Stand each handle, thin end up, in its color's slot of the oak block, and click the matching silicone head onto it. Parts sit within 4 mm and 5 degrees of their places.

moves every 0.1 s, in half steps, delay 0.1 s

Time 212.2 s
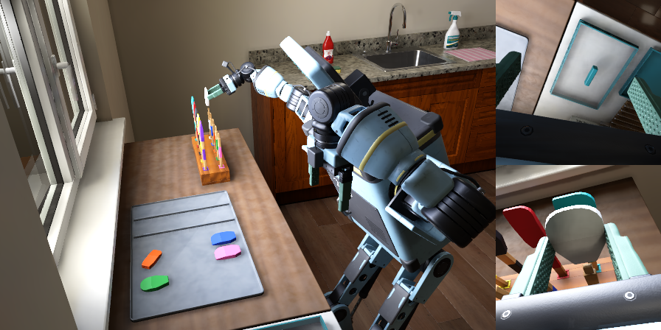C529 R444666721410538480479500598052e546663678 L538639453500600500539500408110e588620408

hold
hold
R502504500
R504510501502502498500
R504514501
R504518501500500500500
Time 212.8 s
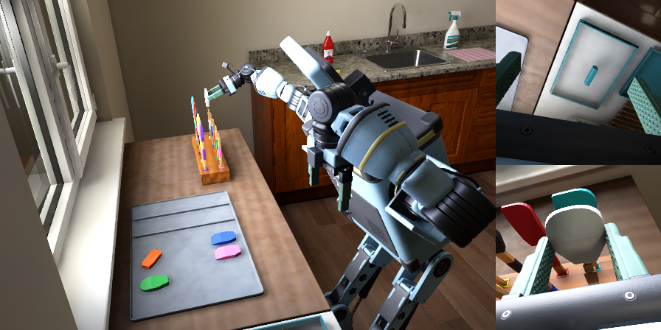C529 R444668721410539481479499598052e547663678 L538639453500600500539500408110e588620408

R502522500
R500522500
R500514500
hold
hold
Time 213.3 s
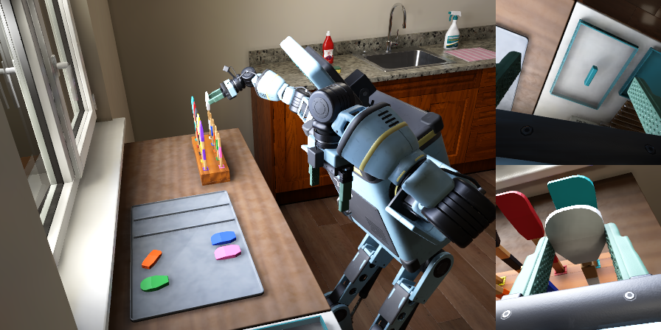C529 R445672721409538481479499598052e548665678 L539639453500600500539500408110e588620408

hold
R500516500
R500526500
R500526502
R500530502
R500530502
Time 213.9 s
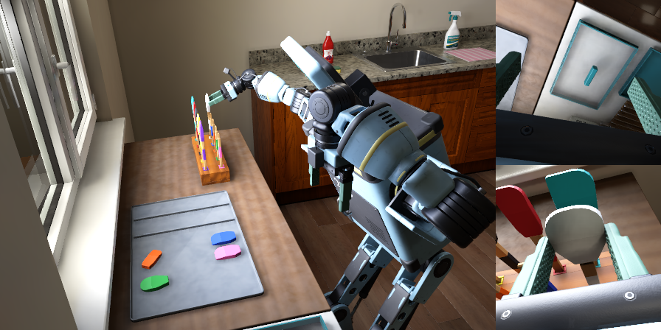C529 R445674721409537481479499598052e549666678 L539639453500600500539500408110e588620408

R499524504
hold
hold
R499514504
R500504502
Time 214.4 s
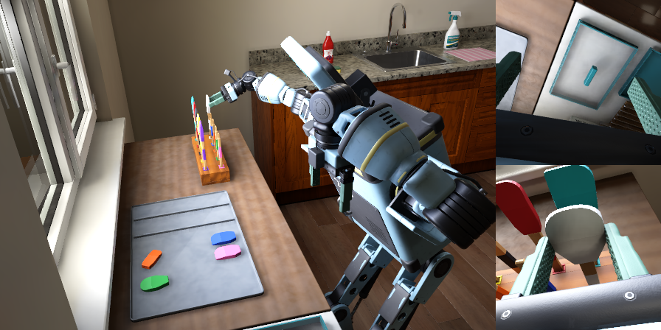C529 R445675721409536481479499598052e549667678 L539639453500600500539500408110e588620408

R498496502
R498490502
R500488500
hold
hold
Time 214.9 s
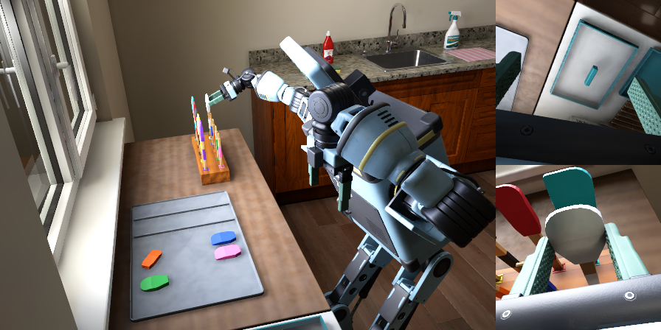C529 R444674721410539481479500598052e548665678 L538639453500600500539500408110e588620408

hold
hold
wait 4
R502508500
R502516500
hold
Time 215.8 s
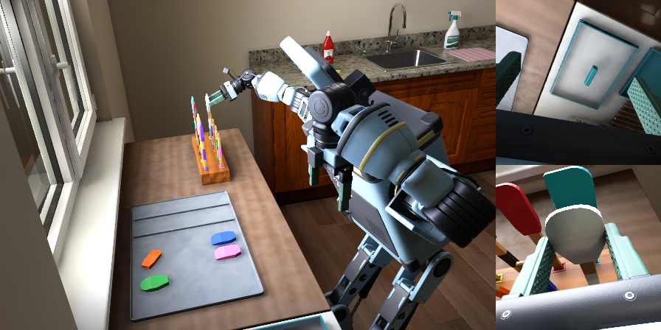C529 R445675721410539481479499598052e549665678 L538639453500600500539500408110e588620408

R500506500
hold
hold
R500506502500500498510
hold
hold
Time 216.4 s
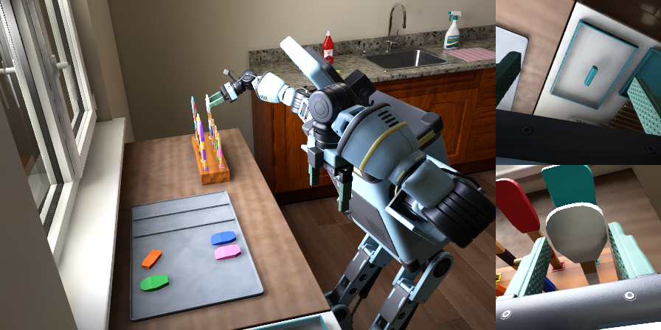C529 R445676721410539481479499598062e549666678 L538639453500600500539500408110e588620408

hold
R516492503
R541482509
R553474482495492497500
R543470431485478493500e536502502
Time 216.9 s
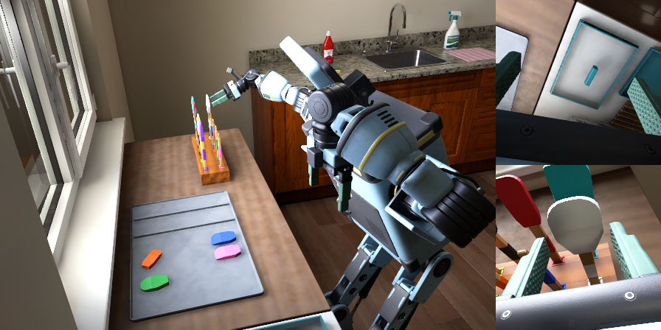C529 R450673722410539481479500598062e552665678 L538639453500600500539500408110e588620408

R525470391478466489500
R513472372474460486500
R508474365475458484500
R508474365475458484500
R506472364473458482500e478496499
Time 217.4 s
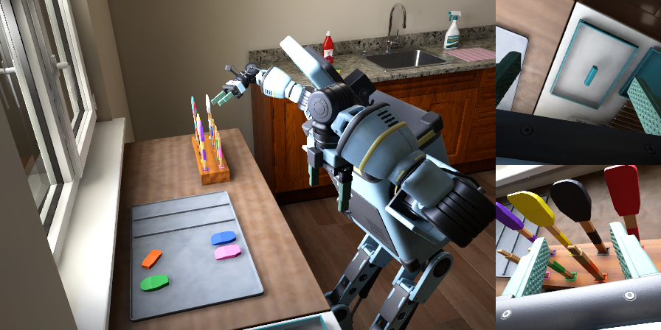C529 R456666691427541446450522584062e558664679 L538639453500600500539500408110e588620408

R506470364474458478500e465498499
R506470366474458476500e460498498
R506470366474460476500
R505470368477460475500
R505470370479462473500
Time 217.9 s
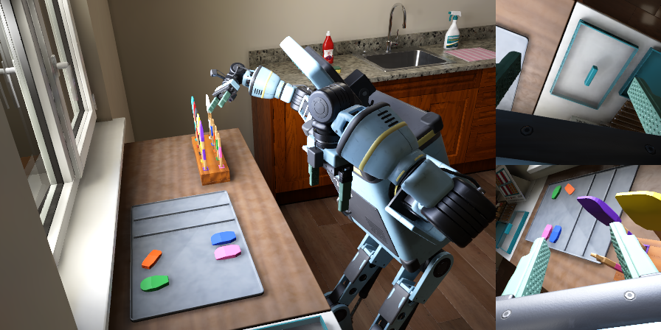C529 R458658655462537415432551553062e550663678 L538639453500600500539500408110e588620408

R504472372481464472500
R504474374484464470500
R504476376488466469500
R504480376492466468500
R504486376497468465500
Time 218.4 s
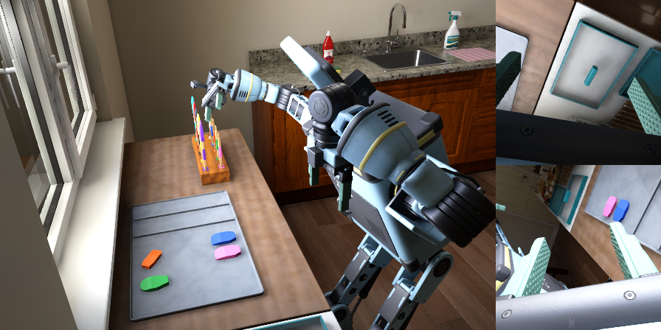C529 R460650621502529404438575521062e534659675 L538639453500600500539500408110e588620408

R502492376503472464500
R501502378511476466500
R500516382522478466500
R500532384534482466500e415488445
R499548389543488470500e421482440
